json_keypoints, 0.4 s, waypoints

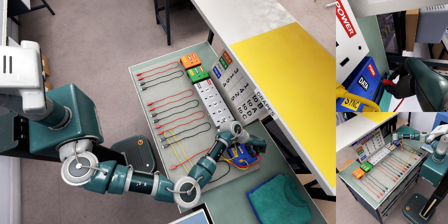R 729 -336 913, 1 -73 -68, 100 -1 3, 2, tips 16 34 125, 16 58 127, 7 45 64, -10 43 57, -22 41 52. Base. Camera 334 -294 1723, 9 37 -92, 93 -36 -5
{"arm": {"points": [727.4, -248.0, 994.3, 717.7, -336.0, 912.6, 739.6, -336.3, 913.2], "thumb": [15.9, 34.4, 124.6], "index": [16.2, 57.5, 126.7], "middle": [6.5, 45.1, 63.8], "ring": [-10.3, 43.2, 56.9], "little": [-21.7, 41.4, 51.6]}, "base": [0.0, 0.0, 0.000]}

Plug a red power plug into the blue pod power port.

{"arm": {"points": [729.3, -240.3, 979.5, 719.6, -332.6, 902.8, 739.6, -332.8, 903.1], "thumb": [17.0, 44.0, 122.1], "index": [17.6, 47.2, 123.5], "middle": [6.5, 45.1, 63.9], "ring": [-10.4, 43.2, 56.8], "little": [-21.4, 41.0, 51.2]}}
